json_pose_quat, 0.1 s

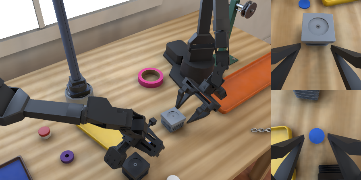R 303 127 26, -15 42 -90, 94 34 0, 50. L 247 288 31, 4 -61 -79, -100 -7 0, 64. Camera 735 -124 699, -67 32 -67, 42 91 1
{"right": {"position": [0.303, 0.127, 0.026], "rotation": [0.186, -0.560, -0.797, -0.130], "gripper": 0.050}, "left": {"position": [0.247, 0.288, 0.031], "rotation": [0.222, 0.693, -0.644, 0.236], "gripper": 0.064}}

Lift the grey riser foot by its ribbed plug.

{"right": {"position": [0.302, 0.131, 0.015], "rotation": [0.190, -0.565, -0.792, -0.130]}, "left": {"position": [0.246, 0.277, 0.017], "rotation": [0.221, 0.692, -0.647, 0.232]}}
